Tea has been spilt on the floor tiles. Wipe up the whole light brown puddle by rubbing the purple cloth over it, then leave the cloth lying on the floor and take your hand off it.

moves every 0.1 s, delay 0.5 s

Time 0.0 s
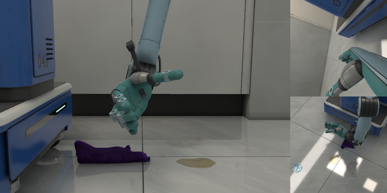C508 R504521404552488415426544448114t518487647i525624648m505625649r485625645l467623622e515412478

hold
R499501502500498502500t500503501i500496501m500496500r500496500l500497501
R497502506501496506500t500507501i500493501m500493500r500493500l500495503
R494504511502492512500t500510501i500490500m500490500r500490500l500493504
R492505516503489516500t500511500i500490500m500489500r500490500l500494503
R490506518503487519500t500510500i500490500m500489500r500489500l501494503
R489506518504486520500t500510500i500490500m500489500r500489500l500495502
R489507518504485520500t500511500i500490500m500489500r500489500l500494502
R489506518504485520500t500503500i500499500m500499500r500495500l500493502
R488506518503485520500t500514500i500495500m500497500r500495500l500492501
R488506517503486521500t500500499i500498500m500498500r500498500l500496500
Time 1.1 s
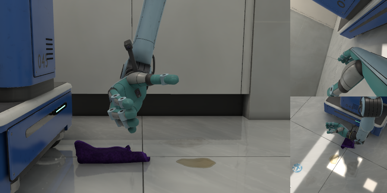C508 R503523408560497420426535442094t518500648i525611649m505612649r485613645l467613627e510412486

R487507516503486521500t500502500i500496500m500495500r500497500l500497500
R488507516504486521500t500505500i500496500r500499500
R487507516504486521500t501518498i500491499m500495499
R487507516504486520500t500502500i500499500m500499500
R486507515504485520500t500493500i500503500
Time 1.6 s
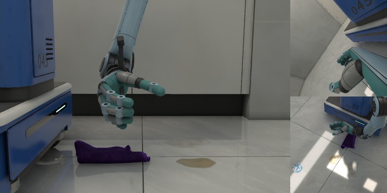C508 R498527417574523437433516427068t518515648i525600649m505602649r485600645l467602630e500410499

R487507515504485520500
R487508515504485521500i500502500
R487508514503486521500
R487508514503486521500
R487507513503486521500
